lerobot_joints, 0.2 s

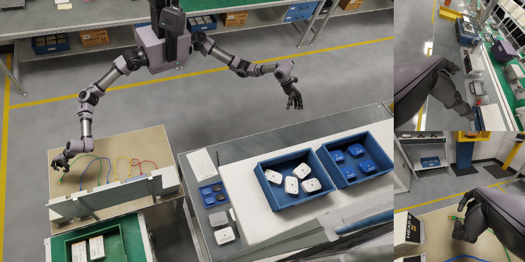R joints 1 62 72 24 -81 141, 364 -817 134, 43 -27 -86, -74 -65 -16, 11, tips 16 28 109, 23 65 109, 5 44 74, -11 40 66, -27 38 60. L joints 65 37 66 -162 89 -92, 710 500 439, 72 -33 -61, -10 -92 38, 96, tips 15 12 123, 26 -106 124, 5 -106 125, -16 -106 122, -40 -102 103. Torso joints 442. Base. Camera 1159 -500 1561, -42 31 -85, 47 88 9
{"right_j1.pos": 1.0, "right_j2.pos": 62.3, "right_j3.pos": 72.3, "right_j4.pos": 24.3, "right_j5.pos": -80.6, "right_j6.pos": 140.6, "right_grip.pos": 12, "right_thumb_x.pos": 15.5, "right_thumb_y.pos": 28.0, "right_thumb_z.pos": 108.7, "right_index_x.pos": 22.5, "right_index_y.pos": 64.9, "right_index_z.pos": 109.5, "right_middle_x.pos": 5.0, "right_middle_y.pos": 43.6, "right_middle_z.pos": 74.2, "right_ring_x.pos": -11.3, "right_ring_y.pos": 39.8, "right_ring_z.pos": 65.8, "right_little_x.pos": -27.1, "right_little_y.pos": 37.7, "right_little_z.pos": 59.6, "left_j1.pos": 64.9, "left_j2.pos": 37.3, "left_j3.pos": 66.2, "left_j4.pos": -162.1, "left_j5.pos": 89.4, "left_j6.pos": -91.8, "left_grip.pos": 100, "left_thumb_x.pos": 15.0, "left_thumb_y.pos": 12.1, "left_thumb_z.pos": 123.1, "left_index_x.pos": 25.9, "left_index_y.pos": -105.5, "left_index_z.pos": 124.4, "left_middle_x.pos": 5.0, "left_middle_y.pos": -106.3, "left_middle_z.pos": 125.3, "left_ring_x.pos": -16.1, "left_ring_y.pos": -106.3, "left_ring_z.pos": 121.7, "left_little_x.pos": -39.7, "left_little_y.pos": -102.1, "left_little_z.pos": 103.2, "t1.pos": 441.7, "forward.pos": 0.0, "left.pos": 0.0, "turn_left.pos": 0.0}

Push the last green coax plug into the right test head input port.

{"right_j1.pos": 2.6, "right_j2.pos": 64.7, "right_j3.pos": 68.1, "right_j4.pos": 29.8, "right_j5.pos": -85.3, "right_j6.pos": 139.2, "right_grip.pos": 12, "right_thumb_x.pos": 15.6, "right_thumb_y.pos": 27.7, "right_thumb_z.pos": 108.9, "right_index_x.pos": 22.3, "right_index_y.pos": 65.3, "right_index_z.pos": 109.7, "right_middle_x.pos": 5.0, "right_middle_y.pos": 43.6, "right_middle_z.pos": 73.7, "right_ring_x.pos": -11.6, "right_ring_y.pos": 39.9, "right_ring_z.pos": 65.8, "right_little_x.pos": -27.3, "right_little_y.pos": 37.6, "right_little_z.pos": 59.1, "left_j1.pos": 65.0, "left_j2.pos": 37.4, "left_j3.pos": 66.3, "left_j4.pos": -162.2, "left_j5.pos": 89.5, "left_j6.pos": -91.8, "left_grip.pos": 100, "left_thumb_x.pos": 15.0, "left_thumb_y.pos": 11.9, "left_thumb_z.pos": 123.1, "left_index_x.pos": 25.9, "left_index_y.pos": -105.4, "left_index_z.pos": 124.4, "left_middle_x.pos": 5.0, "left_middle_y.pos": -106.2, "left_middle_z.pos": 125.3, "left_ring_x.pos": -16.1, "left_ring_y.pos": -106.4, "left_ring_z.pos": 121.6, "left_little_x.pos": -39.7, "left_little_y.pos": -102.0, "left_little_z.pos": 103.2, "t1.pos": 441.7, "forward.pos": 0.1, "left.pos": 0.0, "turn_left.pos": 0.0}
